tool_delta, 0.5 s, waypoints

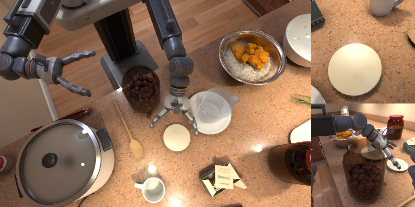R -241 491 283, 98 18 1, 1 -1 -100, 126, tips 0 -75 146, 12 74 147, -12 74 147. L 49 663 123, -8 67 -74, -99 5 15, 126, tips 0 86 139, 12 -84 140, -12 -85 140. Camera 749, -3 94 33, 100 3 0

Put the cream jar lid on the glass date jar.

R500500500t500500500i500500500m500500500 L492495513t500494504i500505503m500505503
